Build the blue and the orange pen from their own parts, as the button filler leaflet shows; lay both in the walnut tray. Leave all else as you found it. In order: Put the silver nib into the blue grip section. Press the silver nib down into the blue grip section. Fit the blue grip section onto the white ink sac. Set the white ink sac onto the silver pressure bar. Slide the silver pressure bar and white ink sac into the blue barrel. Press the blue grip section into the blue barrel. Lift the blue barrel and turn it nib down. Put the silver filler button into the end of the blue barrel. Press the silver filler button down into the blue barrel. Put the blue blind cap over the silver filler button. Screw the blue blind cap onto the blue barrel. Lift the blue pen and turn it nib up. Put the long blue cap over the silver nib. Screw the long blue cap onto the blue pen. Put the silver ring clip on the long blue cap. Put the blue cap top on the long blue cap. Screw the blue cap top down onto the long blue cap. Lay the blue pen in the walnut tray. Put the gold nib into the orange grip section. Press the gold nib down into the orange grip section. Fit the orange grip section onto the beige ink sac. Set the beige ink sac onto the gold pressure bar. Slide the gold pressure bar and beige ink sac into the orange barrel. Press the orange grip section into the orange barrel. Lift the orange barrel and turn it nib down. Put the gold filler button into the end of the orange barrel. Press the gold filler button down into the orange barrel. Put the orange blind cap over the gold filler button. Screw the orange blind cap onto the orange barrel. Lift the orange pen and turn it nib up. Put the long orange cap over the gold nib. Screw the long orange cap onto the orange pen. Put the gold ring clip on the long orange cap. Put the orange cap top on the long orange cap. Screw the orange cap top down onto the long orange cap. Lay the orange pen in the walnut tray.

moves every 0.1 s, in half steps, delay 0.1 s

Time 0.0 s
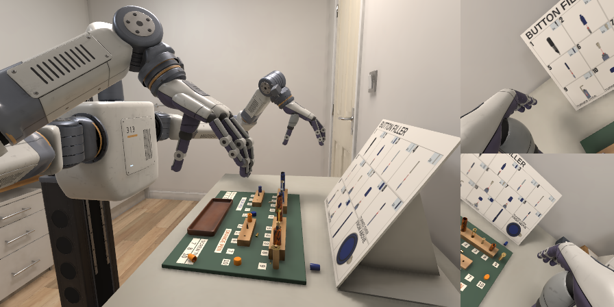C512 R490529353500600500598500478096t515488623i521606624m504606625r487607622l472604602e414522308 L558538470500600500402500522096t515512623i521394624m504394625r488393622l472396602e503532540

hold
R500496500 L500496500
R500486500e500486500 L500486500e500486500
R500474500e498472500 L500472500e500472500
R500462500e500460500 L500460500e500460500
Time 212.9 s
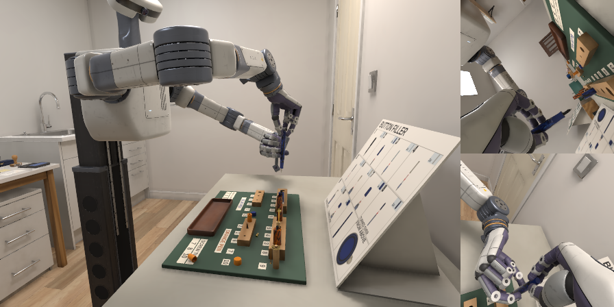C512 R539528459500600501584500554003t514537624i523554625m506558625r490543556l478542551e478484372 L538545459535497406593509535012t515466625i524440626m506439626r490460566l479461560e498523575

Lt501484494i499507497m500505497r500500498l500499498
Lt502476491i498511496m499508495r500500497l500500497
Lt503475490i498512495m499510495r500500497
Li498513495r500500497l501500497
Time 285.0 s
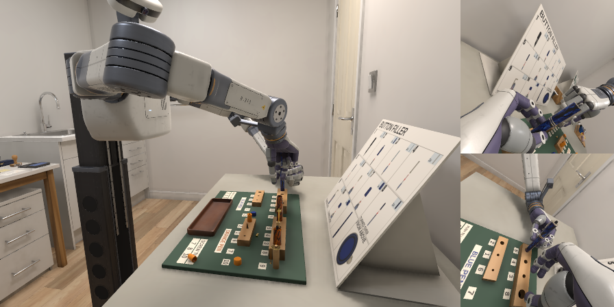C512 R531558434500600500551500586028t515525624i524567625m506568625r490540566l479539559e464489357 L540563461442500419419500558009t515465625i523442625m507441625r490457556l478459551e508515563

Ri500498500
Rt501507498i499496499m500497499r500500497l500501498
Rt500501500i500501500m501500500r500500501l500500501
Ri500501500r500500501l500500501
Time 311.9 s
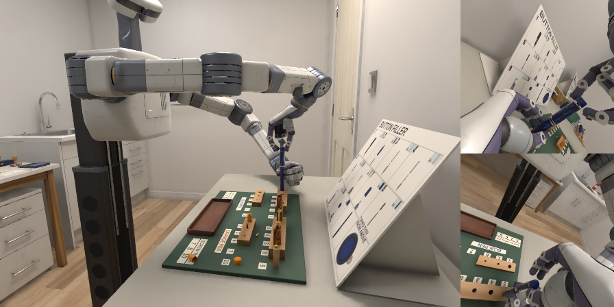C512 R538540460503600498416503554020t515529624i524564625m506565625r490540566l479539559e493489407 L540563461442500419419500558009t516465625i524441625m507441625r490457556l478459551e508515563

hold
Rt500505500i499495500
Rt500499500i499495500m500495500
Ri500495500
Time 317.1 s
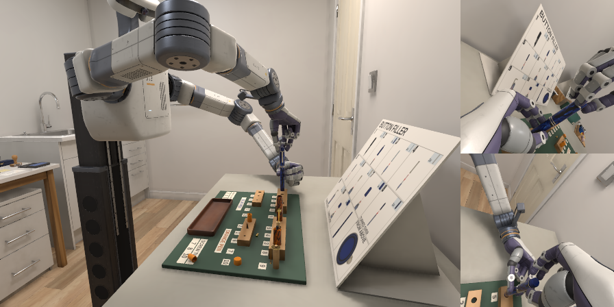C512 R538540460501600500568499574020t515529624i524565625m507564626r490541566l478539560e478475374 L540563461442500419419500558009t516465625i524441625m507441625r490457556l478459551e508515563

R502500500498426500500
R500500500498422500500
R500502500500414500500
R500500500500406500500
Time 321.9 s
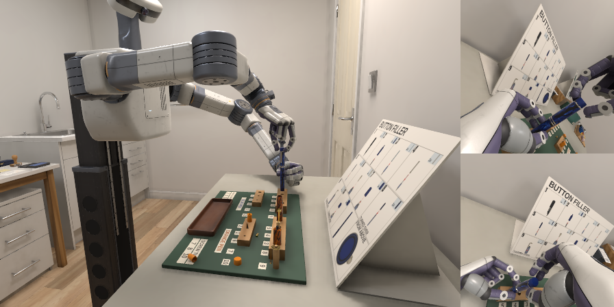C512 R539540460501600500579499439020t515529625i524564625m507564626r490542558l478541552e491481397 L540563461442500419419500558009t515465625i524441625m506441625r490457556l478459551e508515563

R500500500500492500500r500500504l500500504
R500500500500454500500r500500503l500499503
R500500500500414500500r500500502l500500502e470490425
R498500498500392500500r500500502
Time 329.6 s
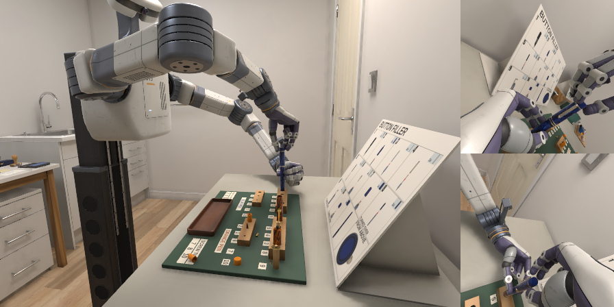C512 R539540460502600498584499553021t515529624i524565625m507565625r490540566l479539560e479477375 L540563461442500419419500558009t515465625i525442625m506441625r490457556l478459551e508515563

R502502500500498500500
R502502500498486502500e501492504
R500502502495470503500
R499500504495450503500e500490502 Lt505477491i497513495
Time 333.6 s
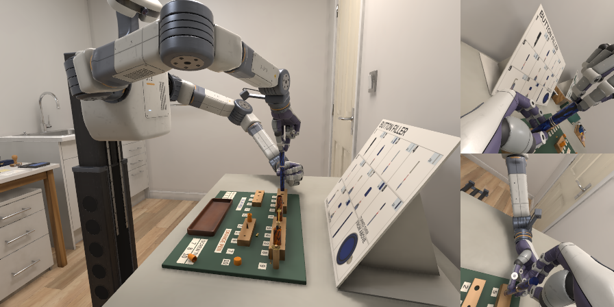C512 R539540460501600496555503584007t514536624i524558625m506557625r490541557l478541552e480473376 L540563461442500419419500558009t516465625i524442625m506441625r490457556l478459551e508515563

R500500502500572498500e508522503
R500500500501584496500t504515495m500492496r500502499e517560509
R502500498501586496500
R504498501501552496500
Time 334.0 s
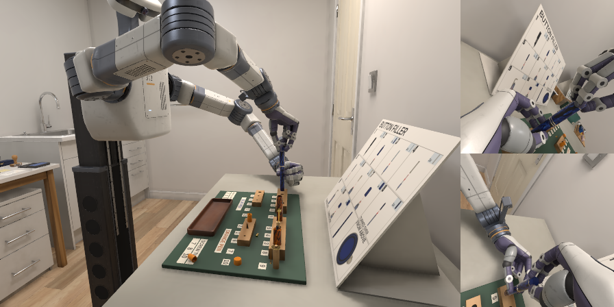C512 R538540460501600496590501544007t513536624i524557625m506558625r490542556l478541551e481474378 L540563461442500419419500558009t516465625i524442625m506441625r490457556l478459551e508515563

R502498500500520498500
hold
R500500498t507515495i498494498
hold
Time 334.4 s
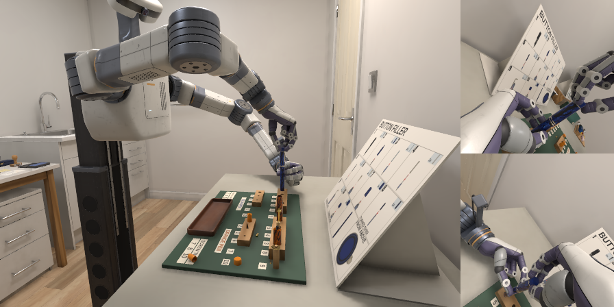C512 R539540460502600497598499522007t512536624i524557625m506558625r490543556l478541551e483476380 L540563461441500419419500559009t516465625i524441625m506440625r490457556l478459551e508515563

hold
hold
hold
hold
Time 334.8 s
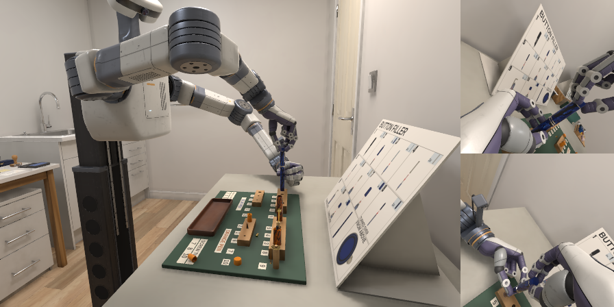C512 R539540461502600497598499522007t513536624i524557625m506558625r490543556l478541551e483476380 L540563461441500419419500559009t516465625i524441625m506440625r490457556l478459551e508515563

R500500500500542500500
R500500500500578498500
R500500502500562498500t508515495
hold
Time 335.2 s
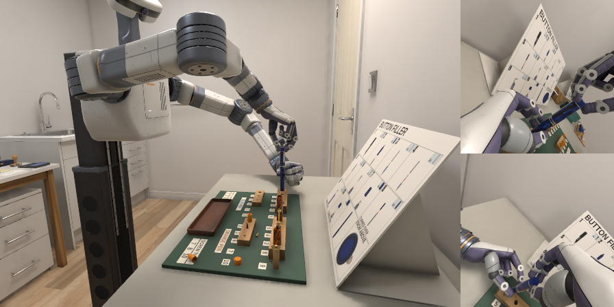C512 R539540460501600497599498489007t512536624i524558625m506558625r490543556l478541551e486477385 L540563461441500419419500559009t516464625i524441625m506440625r490457556l478459551e508515563

R498500500500506500500i498491497
R498498498
hold
hold
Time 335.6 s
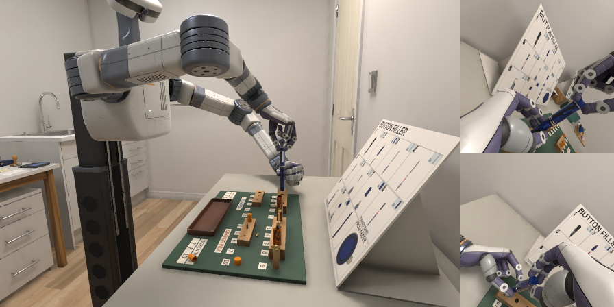C512 R539540460501600497599498484006t513537624i525559626m506556624r490543556l478541551e487477388 L540563461441500419419500559009t516464625i524441625m506440625r490457556l478459551e508515563

Rt509514496i497490496m500495498 Lt502477491
R500500500
hold
R500500500500502500500t509515495i497489496
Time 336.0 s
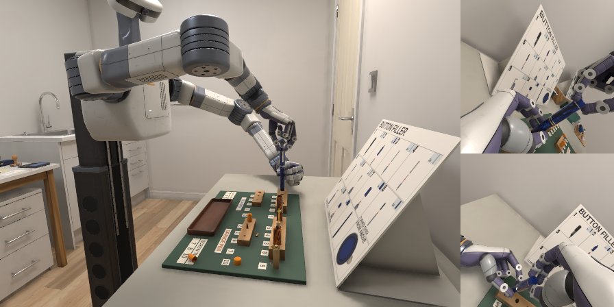C512 R539540460501600497599498484006t514537624i524559626m506555624r490543556l478541551e487477388 L540563461441500419419500559009t515464625i524441625m506440625r490457556l478459551e508515563

R500500500500528498500t509518493i497488495m500494497
R500500500500564498500t509519493i497487495e522502556
R500500502500562498500
hold
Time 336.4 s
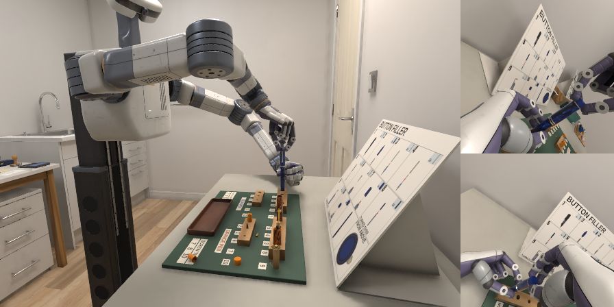C512 R539540460501600497590498457005t514537624i524559626m506555624r490543556l478541551e489478393 L540563461441500419419500559008t515464624i524441625m506440625r490457556l478459551e508515563

R500500500500508500500t508516494i497488495m500496498
Rt509518493i497487495
Ri497486495
hold
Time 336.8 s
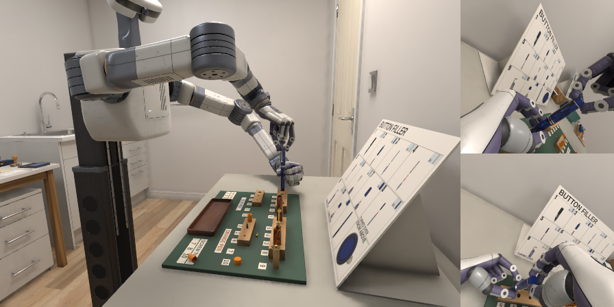C512 R539540460501600497587497451005t514537624i523560626m506555624r490543556l478541551e490478396 L540563460441500419419500559008t515463624i524441625m506440625r490457556l478459551e508515563

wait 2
Lt504479492m499511495
hold
Rt505511496i498490496m499497498
Rt501503499i500498499m500499499
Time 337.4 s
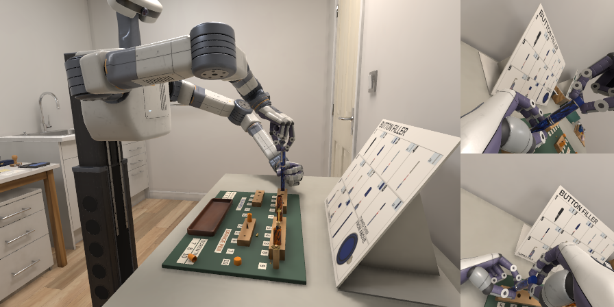C512 R539540460501600497587497451005t515537624i524560626m506555624r490543556l478541551e490478396 L540563461441500419419500559008t515464624i524442625m506440625r490457556l478459551e508515563

Rt500498500i500502500m500502500
Rt501497500i500504500m501504500
Rt501493500i499506500m500507500r500499501l500500501
Rt501491500i499506499m500509501r500498504l500500503
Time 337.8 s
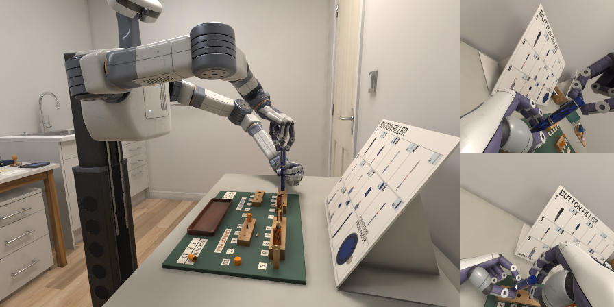C512 R539540460501600497587497451010t514535624i524563626m506556624r490543556l478541551e490478396 L540563461442500419419500558007t516464624i524442625m506441625r490457556l478459551e508515563

Rt500493500r500499503l500499503
Rt500497500i501500500m500504501r500498506l501498505
Ri501498500m500502501r500499504l501499503
Rr500500504l500500503
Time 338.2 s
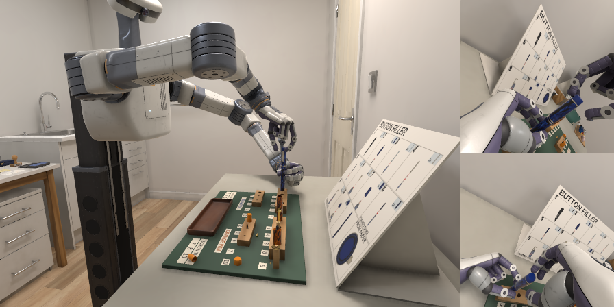C512 R539540460501600497587497451025t515527624i524568625m507565625r490541561l478540555e490478396 L540563461442500419419500558007t516464624i524442625m506441625r490457556l478459551e508515563

R500498500r500500502l500500502
R500496500r500500502
R500492498r500500502l501500501
R499482496r500500502l501500501
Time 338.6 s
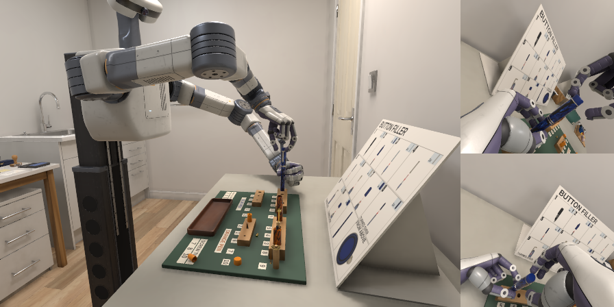C512 R539540460501600497587497451024t515527624i524567625m506566625r490541564l478540558e490478396 L540563461442500419419500558007t516464624i524442625m506441625r490457556l478459551e508515563

R495474489
R486470468r500499501
R476474442500498500500l500499501 L500498500
R464482412500492500500e456480413 L500492500t502478492i497513495m500510495
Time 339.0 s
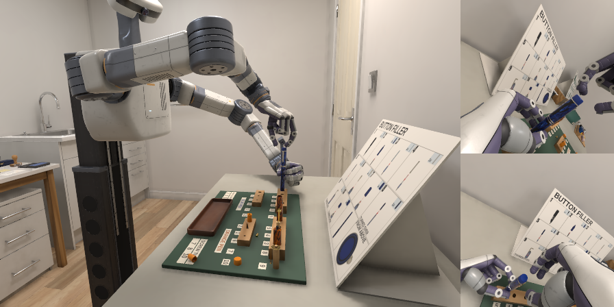C512 R538535458501600497587497451024t515527624i524567625m506566625r490541566l479540559e489475393 L540563461442500419419500558007t516464624i524442625m506441625r490457556l478459551e508515563

R457492393500484500500e435486388 L498486498
R452498384500472502500e412498368 L493476495
R452502382502460502500e388506365 L481472489504500499500
R454504384502454500500e369512372 L463472476513498496500
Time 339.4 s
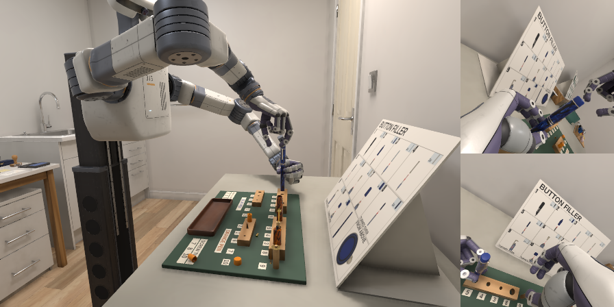C512 R528533434501600497594498465024t515527624i524567625m506566625r490540566l479539560e469473363 L539559460442500419419500558007t515464625i524443625m506441625r490457556l478459551e508512565

R452506386502450500500e353520386 L442478465527498492500
R452508386502448502500e340522402 L424482455546498488500
R452510384502448502500e337524424 L414488449563498485500
R454512384500448502500 L413490445573498482500
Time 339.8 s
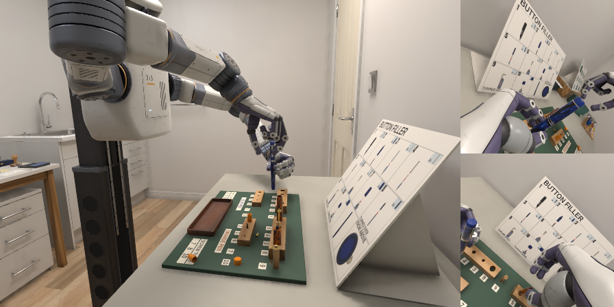C512 R519534413501600499600499496024t515527624i524567625m506566625r490540566l479539560e446477346 L529556454443519420418493556007t515464625i524443625m506441625r490457556l478459551e509505569

R457516389500450500500 L413494445578498481500
R462522400502454500500 L415500445578496479500
R468526413500460502500 L415504443578496479500
R474528430500464502500 L416508441580496479500
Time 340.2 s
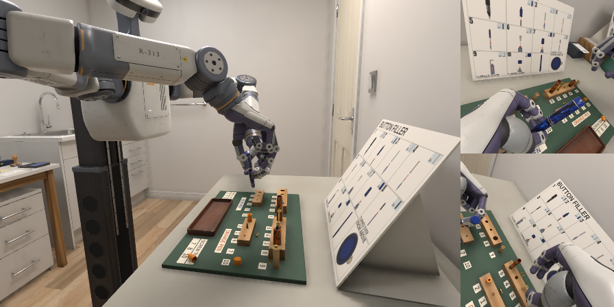C512 R510538390501600500595499532024t515527624i524567625m506566625r490540566l479539560e417482338 L510557443451564441414476546007t515464625i524443625m506441625r490457556l478459551e516485557

R479530447500470500500 L419514444580496479500e494424289
R485526463500478500500 L421518444576496479500e476478301
R491520480500486500500 L425522449567498483500e465522323
R497508493 L434528456552498489500e465552362
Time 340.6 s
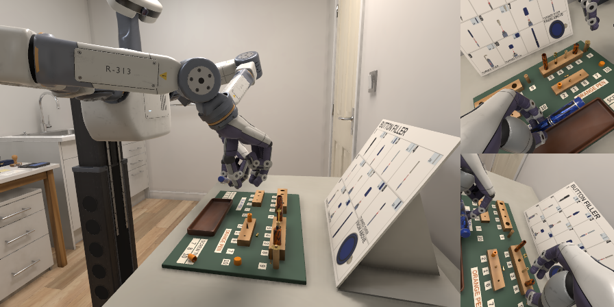C512 R505544378500600501585499552024t515527624i524567625m506566625r490540566l479539560e408485338 L492561432466593490408469525007t515464625i524443625m506441625r490457556l478459551e514471507

R500502498498498500500 L448534466535498493500e471568405
L465538479519500495500e480572443
L478534485508500497500e490562472
L489526492e497548493
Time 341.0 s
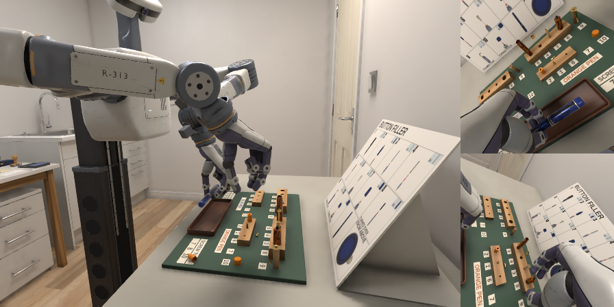C512 R505544377500600500584499554024t515527624i524567625m506566625r490540566l479539560e408485338 L482568427471595512407469517007t515464625i524443625m506441625r490457556l478459551e509485493

L496516497t504477491e498532498
L500506500e501514504
L500502500
hold
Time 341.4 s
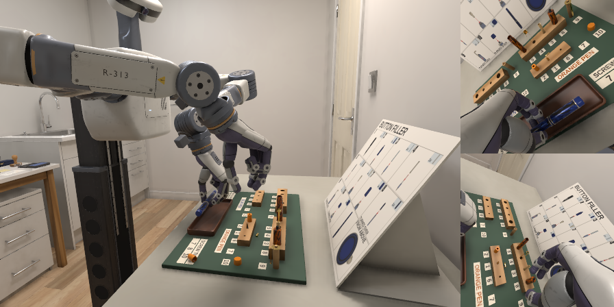C512 R505545377500600500584500554024t515527624i524567625m506566625r490540566l479539560e408485338 L481571426471595513407469517007t515464625i524443625m506442624r490457556l478459551e509489493

hold
L500506498
L502514498502500498500e500522502
L502520498e498532500
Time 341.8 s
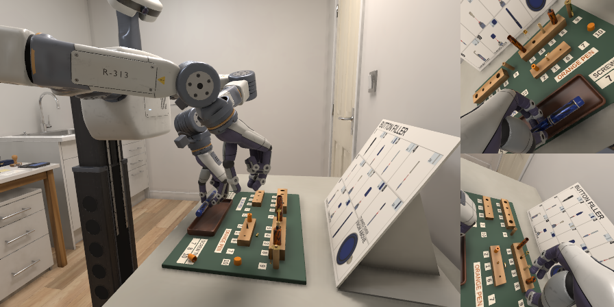C512 R505545377500600500584500554024t515527624i524567625m506566625r490540566l479539560e408484338 L481571426471595512407469517007t515464625i524443625m506442624r490457556l478459551e509490493

L500522500502500500500e498536502
L500520500e496532499
L500518500e497530504
L500514500e497526504
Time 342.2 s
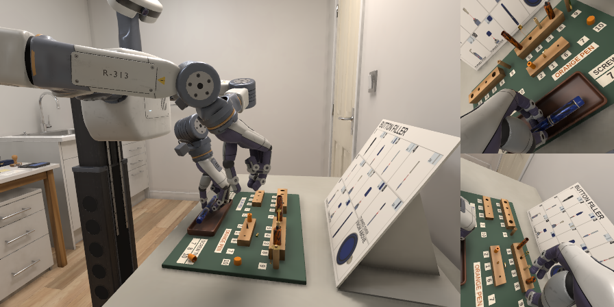C512 R505544377500600500584500554024t515527624i524567625m506566625r490540566l479539560e408485338 L481576426471595514406469517007t515464625i524443625m506442624r490457556l478459551e509498494

L500514500e497524504
Le498518502
L500514502
L500514502502500498500t503476490i498509496m499509496
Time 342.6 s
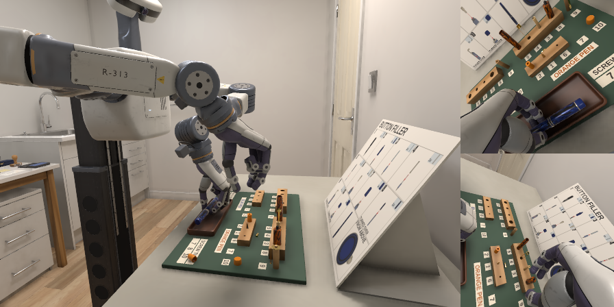C512 R505544377501600500584500554024t515527624i524567625m506566625r490540566l479539560e408485338 L481576425470595514407468517007t514465625i524443625m506442624r490457556l478459551e509500494

hold
Lt503481493i499507497m500507497
Lt501494498i500503499m500502499
Lt500501500i500499500m500499500
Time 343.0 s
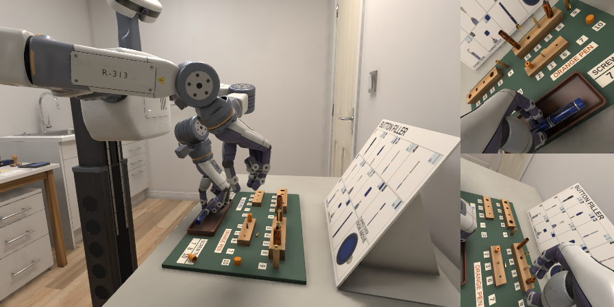C512 R505544377501600500584500554024t515527624i524567625m506566625r490540566l479539560e408485338 L481576425471595514407468517007t514465624i523443625m506441625r490457556l478459551e509501494

Lt500503500i500497500m500497500
hold
Lt501502500
hold
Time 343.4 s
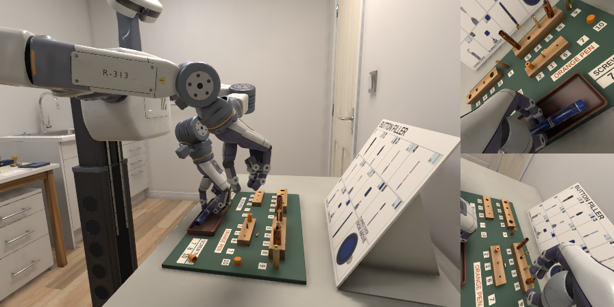C512 R505545377500600500584500554024t515527624i524567625m506566625r490540566l479539560e408485338 L482576425471595514407469517013t513467624i524440625m506439625r490457556l478459551e509501494

Lt501502501m500501500
hold
Lt501502501
hold
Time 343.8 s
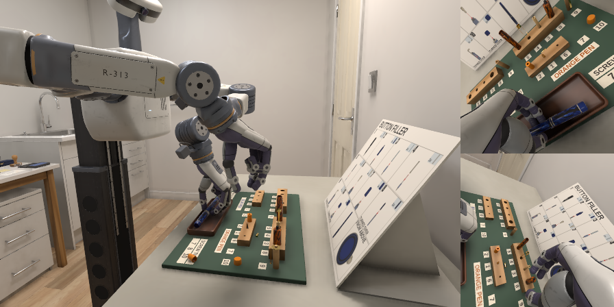C512 R505544377500600500584500554024t515527624i524567625m506566625r490540566l479539560e408485338 L482576425471595514407469517013t514467624i524440625m506439625r490457556l478459551e509501494

Lt501503501
L495506503e498510500
L495500503t501511501i500493500m500494500r500501502l500501501e501516508
L495486503t502513501i500492501m500492500r500501504l500501504e501520510
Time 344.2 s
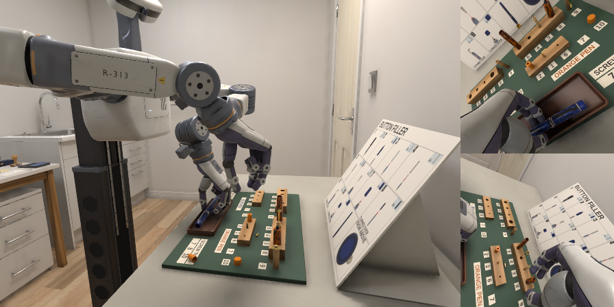C512 R505545377500600500584500554024t515527624i524567625m506566625r490540566l479539560e408485338 L482576425471595514407469517015t514469624i524440625m506439625r490457556l478459551e509501494

L499466504t501509500i500493501r500502507l500501503e504510513
L508444513t500501499l501501505e514476518
L517428525t500497499i500498500r500500502e521452525
L527412536i500499500r500500502l500500503e526446542
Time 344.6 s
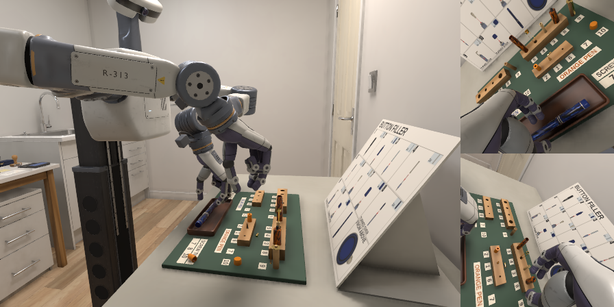C512 R505544377500600500584500554024t515527624i524567625m506566625r490540566l479539560e408485338 L482568427471595514406469517032t515478625i524432626m506431625r490459562l478460556e510502497

L530406545t500498500r500501503l500500502e527446552
L527418540e521450548
L520442529r500500502l501500501
L510470514l501500501
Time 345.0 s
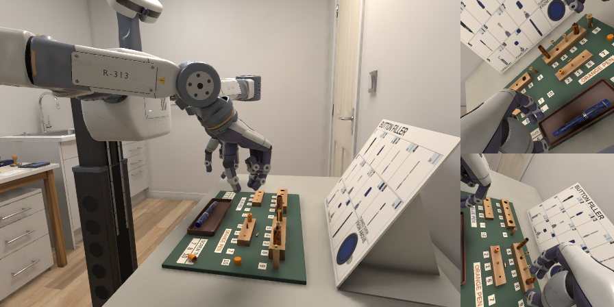C512 R505544377500600500584500554024t515527624i524567625m506566625r490540566l479539560e408485338 L488549436471595514406469517030t515476624i524431626m506431625r490460565l478460558e516489508

hold
L500500500l500501501
hold
hold
L500502500500502500500
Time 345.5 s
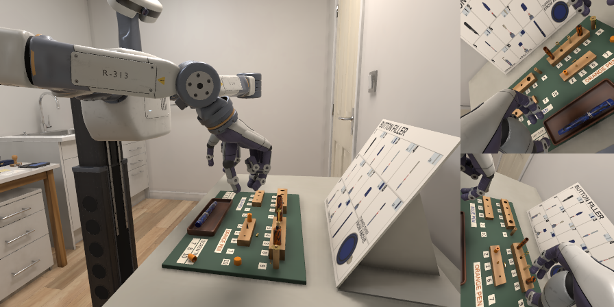C512 R505545377500600500584500554024t515527624i524567625m506566625r490540566l479539560e408485338 L489548437471595514406469517030t515476624i524431626m506431625r490460566l479461560e516488509

L498504500500504502500
L496506499499508504500
L494508499499514506500
L494510499501520508500e503498508
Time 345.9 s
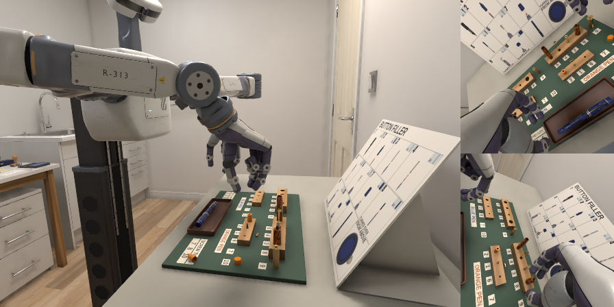C512 R505545377500600500584500554024t515527624i524567625m506566625r490540566l479539560e408485338 L488548437470594515407468520030t515476624i524431626m506431625r490460566l478461560e516489509

L492512499501524510500e504498513
L490514499498528512500e504502515
L486516500496532514500e504506517
L486518500496536514500e504506517
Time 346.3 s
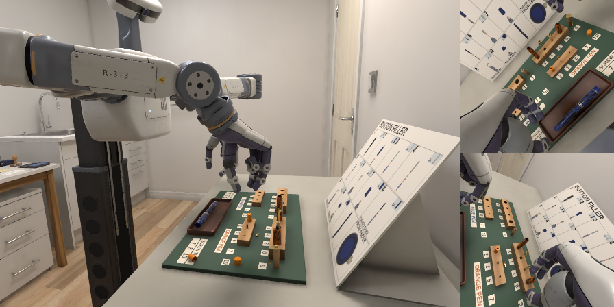C512 R505544377500600500584500554024t515527624i524567625m506566625r490540566l479539560e408485338 L486551437466592521416460538030t515476624i524431626m506431625r490460566l478461560e517489512

L486518498494542515500e504502517
L486518498490546515500e505504523
L488516498488548514500e504508525
L486516498484550514500e504510527
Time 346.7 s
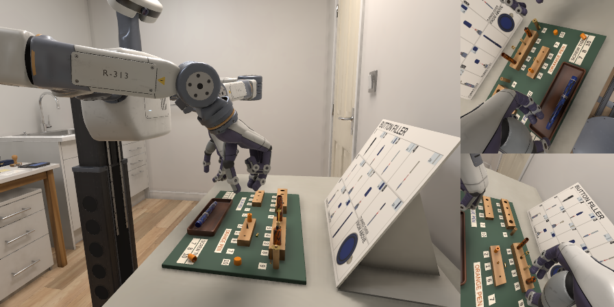C512 R505545377500600500584500554024t515527624i524567625m506566625r490540566l479539560e408485338 L483554437464590527433456560030t515476624i524431626m506431625r490460566l478461560e517490515

L488516496480552511500e504508527
L488514496477554509500e504504527
L491512495473554506500e504504529
L493510493469554504500e503512533
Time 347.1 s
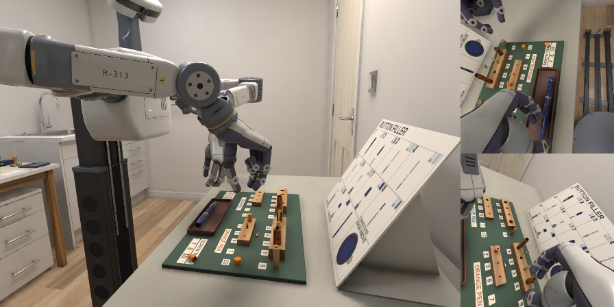C512 R505545377500600500584500554024t515527624i524567625m506566625r490540566l479539560e408485338 L481558436467590528465461585030t515476624i524431626m506431625r490460566l478461560e518491520

L497508492464554499500e502512531
L499508490460552494500e502508531
L506506487457550490500e501508533
L508504487456548485500e500514530
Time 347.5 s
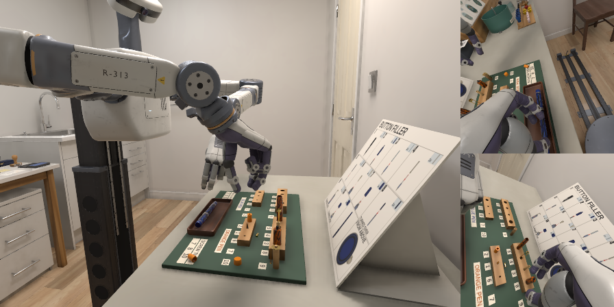C512 R505544377500600500584500554024t515527624i524567625m506566625r490540566l479539560e408485338 L480560433477596515502485599030t515476624i524431626m506431625r490460566l478461560e519493527

L512500486454544481500e499514532
L514498484451540477500e499510532
L519496482450538470500e498512528
L521494483450534467500e498510528
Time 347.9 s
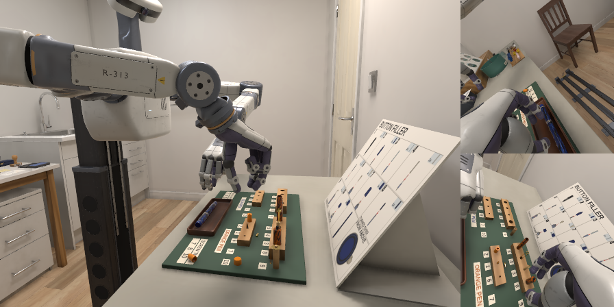C512 R505545377500600500584500554024t515527624i524567625m506566625r490540566l479539560e408485338 L484560429493598483537518591030t515476624i524431626m506431625r490460566l478461560e519496535

L524490485453528465500e498510530
L528488486453524461500e496512526
L530486486453520459500e497510524
L532484488456516457500e497508524
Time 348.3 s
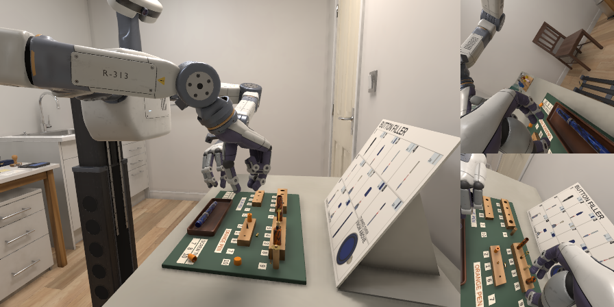C512 R505545377500600500584500554024t515527624i524567625m506566625r490540566l479539560e408485338 L489558424509589454558532574030t515476624i524431626m506431625r490460566l478461560e518497539

L535482493458510456500e495510523
L537480495460506454500e496508528
L536478499464502454500e495510521
L536478501468500457500e495510520
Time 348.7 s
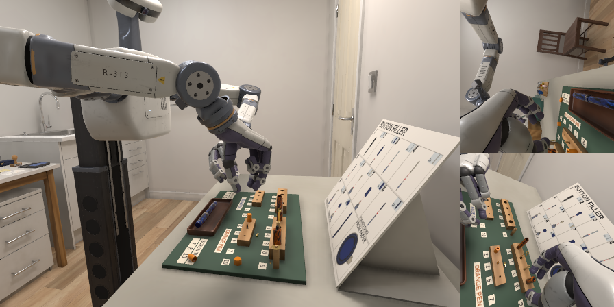C512 R505545377500600500584500554024t515527624i524567625m506566625r490540566l479539560e408485338 L498552422531560427576530557030t515476624i524431626m506431625r490460566l478461560e517500545

L536478505470498457500e495508520
L533480507474496458500e495508518
L531480509477494462500e496506516
L531480511481492465500e496504516
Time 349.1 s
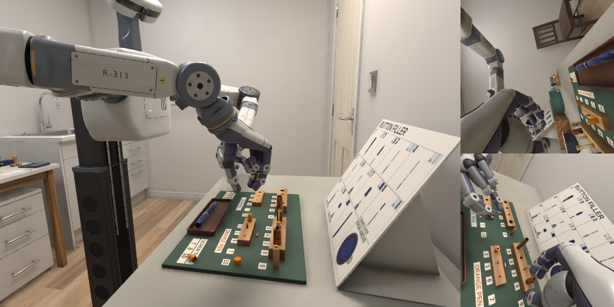C512 R505545377500600500584500554024t515527624i524567625m506566625r490540566l479539560e408485338 L505547422545535418582519554030t515476624i524431626m506431625r490460566l478461560e517501548

L529482512483492467500e496504514
L525486512486492472500e496504512
L521488511489492476500e497504510
L517488509491494480500e497504506
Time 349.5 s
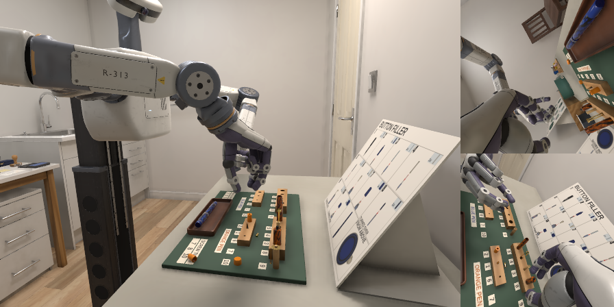C512 R505544377500600500584500554024t515527624i524567625m506566625r490540566l479539560e408485338 L512542425557511418582506557030t515476624i524431626m506431625r490460566l478461560e516502552

L513492508492494485500e499500506
L511494506495496489500e499500506
L506496503497498493500e500500502
L502498502499498496500
